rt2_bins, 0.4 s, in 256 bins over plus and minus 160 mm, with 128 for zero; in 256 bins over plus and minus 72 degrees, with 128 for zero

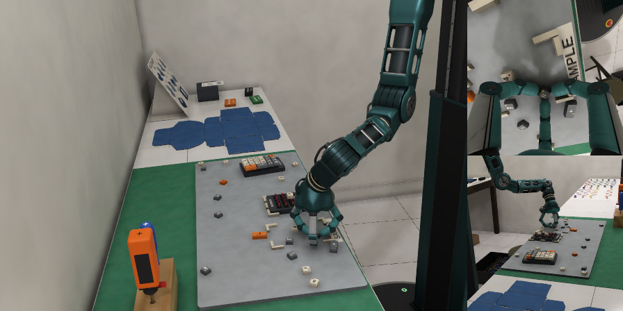R 411 133 11, 0 0 -100, -52 86 0, 25, tips 0 -21 136, 18 10 137, -18 11 137. Base. Camera 787 1029 663, -19 -90 -39, -96 25 -9

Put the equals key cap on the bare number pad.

0 128 128 128 128 128 128 229 128 133 128 125 126 128 132 126 128 128 128 128
